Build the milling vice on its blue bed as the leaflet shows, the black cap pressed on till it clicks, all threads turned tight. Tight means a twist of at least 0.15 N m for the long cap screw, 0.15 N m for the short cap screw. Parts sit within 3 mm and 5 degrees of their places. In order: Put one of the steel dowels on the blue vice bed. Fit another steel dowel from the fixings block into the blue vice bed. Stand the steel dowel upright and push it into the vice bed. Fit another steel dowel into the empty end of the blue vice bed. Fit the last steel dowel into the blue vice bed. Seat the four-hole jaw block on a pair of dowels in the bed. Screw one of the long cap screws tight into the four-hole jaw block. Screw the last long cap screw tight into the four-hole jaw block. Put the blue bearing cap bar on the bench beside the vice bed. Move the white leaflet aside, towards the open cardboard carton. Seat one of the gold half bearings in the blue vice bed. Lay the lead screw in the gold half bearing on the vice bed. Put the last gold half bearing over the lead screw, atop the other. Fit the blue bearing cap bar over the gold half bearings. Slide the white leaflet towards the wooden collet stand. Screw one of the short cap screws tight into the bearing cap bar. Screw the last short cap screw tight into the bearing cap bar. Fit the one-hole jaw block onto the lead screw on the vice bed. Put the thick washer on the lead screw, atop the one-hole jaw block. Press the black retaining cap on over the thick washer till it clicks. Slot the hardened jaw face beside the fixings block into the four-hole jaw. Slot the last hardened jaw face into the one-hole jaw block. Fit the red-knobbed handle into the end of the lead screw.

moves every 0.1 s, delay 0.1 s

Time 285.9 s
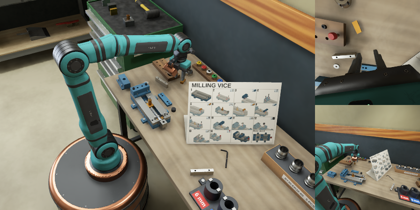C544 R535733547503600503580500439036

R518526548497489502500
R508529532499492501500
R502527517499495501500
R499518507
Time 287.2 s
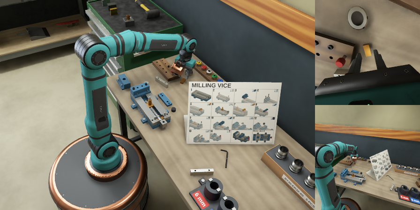C544 R541746563500600500587500451036

R499516500
R499511500
R499507499
R499503499
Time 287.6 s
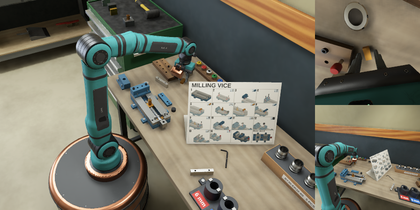C544 R541751563500600500587500451036

hold
hold
R500499500500500500464
hold
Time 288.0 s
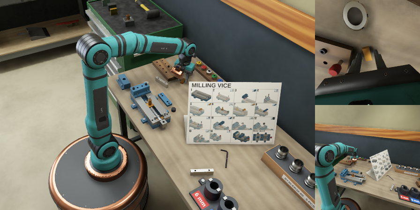C544 R541752563500600500587500451033

hold
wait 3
R499489499
R499478497
R496463490500503499500
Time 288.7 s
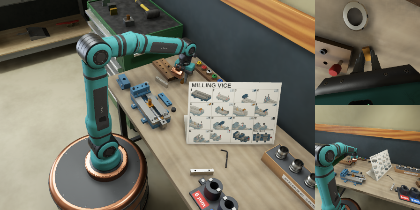C544 R541751563500600499587500451019

R491453480500505499500
R484452465500508499500
R478456451500510499500
R474467439500511499500
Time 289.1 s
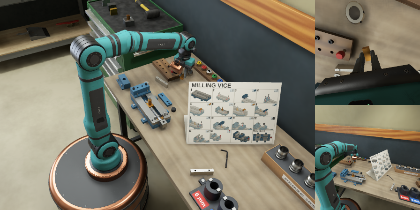C544 R539738557501600500585499447019

R472475433500512499500
R471483430500513499500
R470488429500513499500
R469491428499513499500
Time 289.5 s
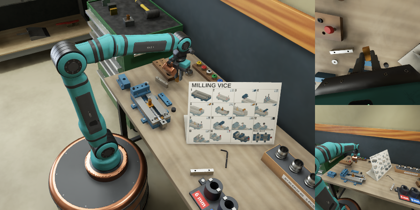C544 R530729537502600500577499436019

R469493428499513499500
R469496428499513499500
R469498428499513498500
R469501428499513498500
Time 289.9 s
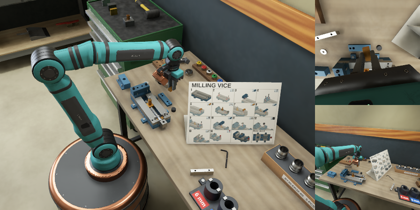C544 R520726513503600500566498425019

R470504429499513499500
R472509433499511499500
R475514441498510499500
R482518458498507499500
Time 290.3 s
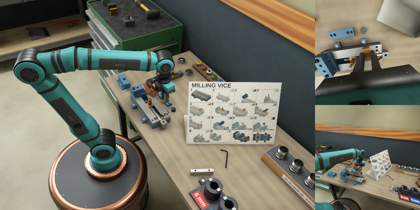C544 R510728490505600500555498416019

R489520474
R495516488499502500500
hold
hold
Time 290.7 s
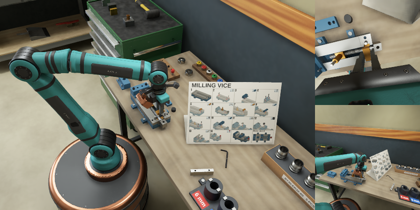C544 R505734479505600498550496413019

hold
hold
R500501499
R500503499
R499507499
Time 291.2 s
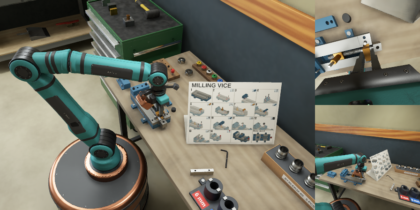C544 R505735479505600498549496413019

R499510499
R500511499
R502510499
R501509499
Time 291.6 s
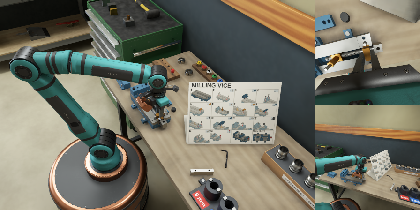C544 R505738479505600498549496413019

R500507500
hold
R499501501
R498501502
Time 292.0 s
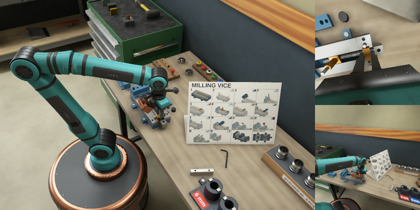C544 R506740479505600498549495413019

hold
R498501500
R498500499
R497500498
